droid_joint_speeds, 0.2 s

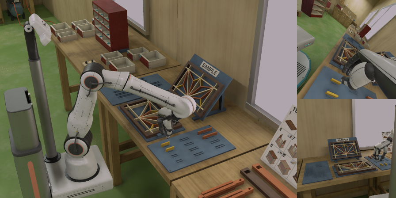R joints 25 10 105 6 104 -159, 489 -44 64, 2 11 -99, -1 99 11, 12, tips 21 50 177, 33 83 178, 8 83 178, -14 57 94, -31 55 85. Torso joints 329. Base. Camera -161 -1535 1233, 30 80 -51, 93 -36 -2

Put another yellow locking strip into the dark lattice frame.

[0.06, 0.18, -0.16, -0.31, 0.30, -0.45, 0.91, 0.000, 0.000, 0.000, 0.000, 0.000, 0.000, 0.000, 0.000, 0.000, 0.000, 0.000, 0.000, 0.000, 0.000, 0.000, 0.000, 0.000, 0.000, 0.00]
